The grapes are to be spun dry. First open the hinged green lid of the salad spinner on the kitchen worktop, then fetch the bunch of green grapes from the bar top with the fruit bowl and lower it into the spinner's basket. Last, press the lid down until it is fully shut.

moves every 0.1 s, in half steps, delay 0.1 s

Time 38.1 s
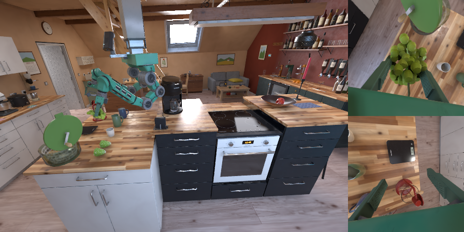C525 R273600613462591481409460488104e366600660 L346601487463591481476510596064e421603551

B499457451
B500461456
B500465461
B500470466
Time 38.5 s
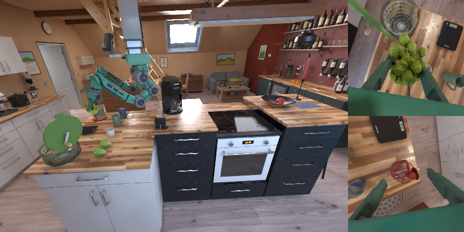C525 R268601651460591487408460502104e366600680 L320601515460591487491510599064e406604565

B500474471
B500479476
B500484481
B500488486
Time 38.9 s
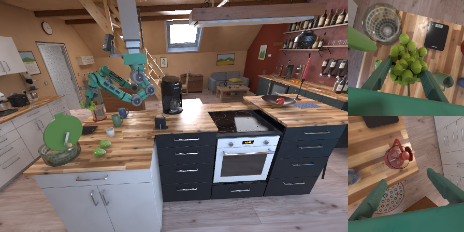C525 R267601668459591489409460508104e367600691 L310601529459591489497510599064e398604573

B500493492
B500497495
B502499489
B506498474
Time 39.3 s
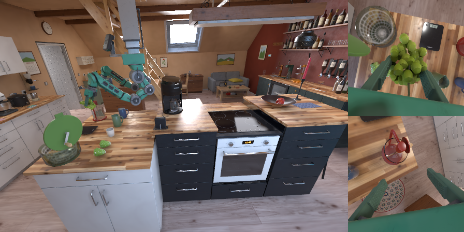C525 R267601674459591491409460510104e368600694 L307601534459591490500510599064e396604575

B510497456
B513495442
B514494433
B515494430
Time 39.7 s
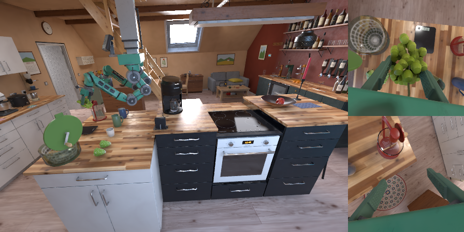C525 R269601691458591496411460522104e372600698 L289601547458591496513510599064e381604576

B515495431
B514495437
B511496447
B508497462
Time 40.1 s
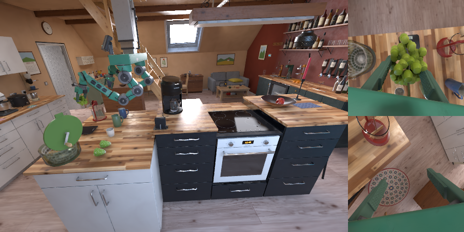C525 R275600718458591505418460540104e377600702 L265601573458591505534510594064e364603581

B504498480
hold
hold
hold
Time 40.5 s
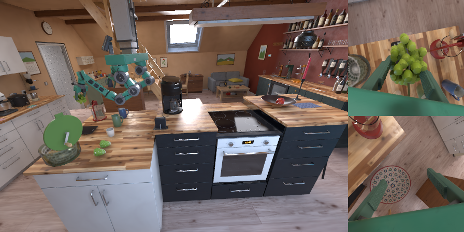C525 R277601722458591507419460543104e378600703 L262601578458591507537510592064e361604582

hold
hold
hold
R500510500e500510500 L500508500e500510500
R500526500e500526500 L500524500e500526500
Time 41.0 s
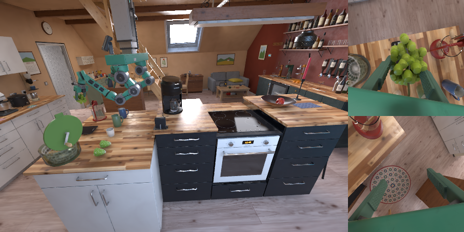C525 R277601722458591507419460543104e378600703 L262601578458591506537510592064e361604582

R500546500e501542499 L500542500e500542500
R500552500e503550500 L500550500e503548500
R500554500e503552500 L500554500e503552500
R500548500e500550500 L500548500e500548500
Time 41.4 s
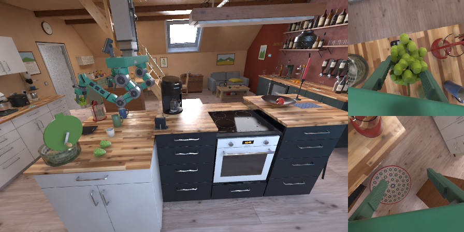C525 R277610722458591507419460543104e379610703 L262610578458591506537510592064e361613582

R499534499e496540501 L500532500e496540499
R499516499 L500514500
hold
hold
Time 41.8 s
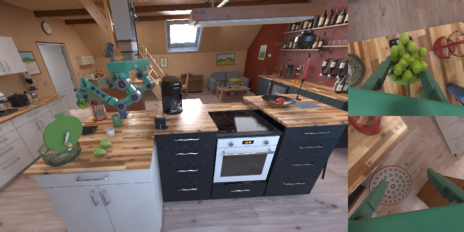C525 R277615722458591507419460543104e378615703 L262615578458591507537510592064e361619582

hold
hold
hold
L499500453496504499500
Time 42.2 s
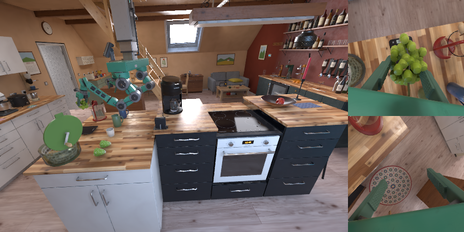C525 R277616722458591507419460543104e378615703 L262616577458591507537510592064e361619582

L499500409489510497500
L499500381485512495500
R500500500 L499502384485512495500
L501504383485512495500
